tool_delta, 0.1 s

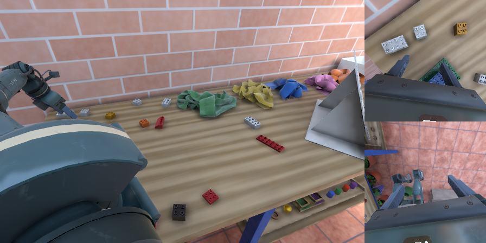R 420 167 -154, 0 100 0, 59 0 -81, 110. L -469 383 616, 20 92 34, 87 0 -50, 79. Base. Head 54 34. Camera 445, 0 57 82, 100 0 0

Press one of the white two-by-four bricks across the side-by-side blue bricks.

R500500500 L507479502507510485500 B500500500
